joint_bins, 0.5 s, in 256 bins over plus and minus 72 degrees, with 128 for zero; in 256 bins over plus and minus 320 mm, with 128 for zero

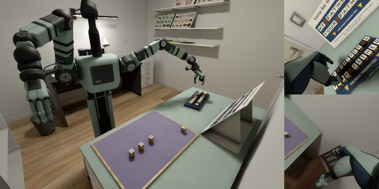R joints 165 -13 -38 114 -39 -18 -2, 482 -291 303, 0 0 -100, 100 0 0, 81, tips 13 -10 103, 18 89 104, 3 90 105, -11 90 102. L joints 160 56 -60 66 -28 -30 -35, 345 726 145, 0 0 -100, -94 -35 0, 29, tips 12 -11 104, 13 -68 105, 5 -36 62, -9 -34 55. Torso joints 691. Base. Camera 975 -213 561, -76 46 -45, 52 85 -1

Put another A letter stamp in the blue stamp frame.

done
